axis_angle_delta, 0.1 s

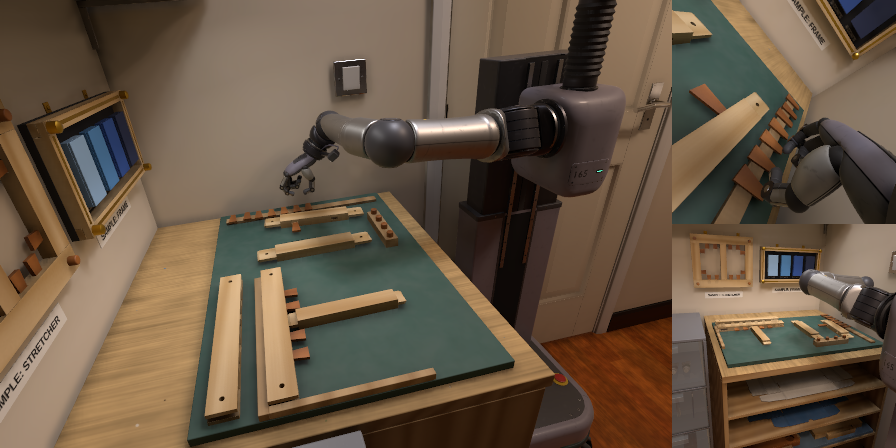R -172 -594 63, 0 -1 -100, -9 -100 1, 12, tips 14 22 90, 14 57 91, 5 37 62, -8 34 56. Base. Camera 748 -654 449, -87 14 -46, 20 98 -8

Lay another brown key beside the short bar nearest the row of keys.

position: 0.3 1.6 -1.9; rotation: 0.99 -0.08 -0.10 0.5; gripper: 1.2; thumb: 0.0 -0.1 0.0; index: 0.0 0.0 0.0; middle: 0.0 0.0 0.0; ring: 0.0 0.0 0.0
